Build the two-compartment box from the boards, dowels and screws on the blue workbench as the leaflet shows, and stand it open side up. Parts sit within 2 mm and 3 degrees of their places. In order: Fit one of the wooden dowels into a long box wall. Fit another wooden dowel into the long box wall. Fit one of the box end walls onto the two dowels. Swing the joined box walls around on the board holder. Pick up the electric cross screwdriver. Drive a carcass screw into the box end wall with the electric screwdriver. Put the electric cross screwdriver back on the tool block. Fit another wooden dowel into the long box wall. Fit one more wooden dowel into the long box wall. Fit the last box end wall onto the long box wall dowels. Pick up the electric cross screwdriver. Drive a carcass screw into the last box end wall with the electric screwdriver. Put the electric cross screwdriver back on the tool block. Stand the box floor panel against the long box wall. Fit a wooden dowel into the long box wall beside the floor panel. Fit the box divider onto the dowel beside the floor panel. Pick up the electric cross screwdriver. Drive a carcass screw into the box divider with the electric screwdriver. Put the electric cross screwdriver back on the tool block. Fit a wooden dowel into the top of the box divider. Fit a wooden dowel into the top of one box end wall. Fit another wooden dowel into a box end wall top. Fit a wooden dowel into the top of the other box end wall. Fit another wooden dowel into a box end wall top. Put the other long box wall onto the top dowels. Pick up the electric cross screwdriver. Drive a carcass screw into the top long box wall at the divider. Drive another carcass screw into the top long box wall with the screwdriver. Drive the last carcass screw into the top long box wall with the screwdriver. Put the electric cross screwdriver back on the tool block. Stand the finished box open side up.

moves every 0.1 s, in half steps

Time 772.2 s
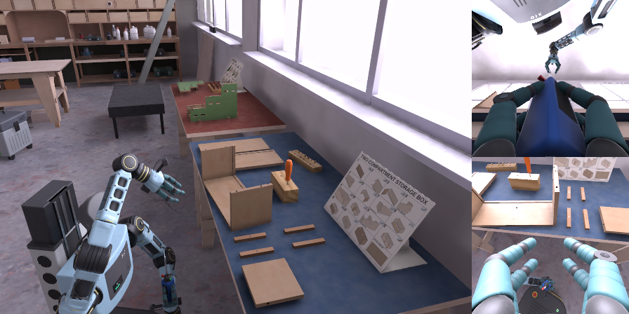C525 R446663527570567527536500407040t519472630i519528631m481528631r481472631e392678458 L428778526500400500525500403016t519516629i519485630m481483630r481518630e409800593

Li503550443m503551442r503448441 B558524498
Li503550443m503551442r503448441 B561525498
Li503550443m503551442r503448441 B560525499
Li503550443m503551442r503448441 B557524499
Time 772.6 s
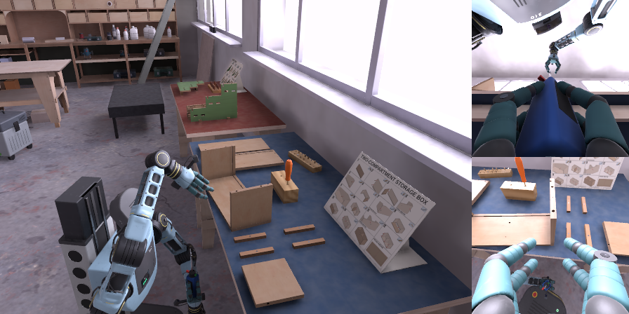C525 R473663534569567526536500407040t519472630i519528631m481528631r481472631e418678465 L454778533500400500525500403016t519516629i519485630m481483630r481518630e435800599

Li503550443m503551442r503448441 B551522499
Li503550443m503551442r503448441 B544518498
Li503550443m503551442r503448441 B533514499
Li503550443m503551442r503448441 B522509499
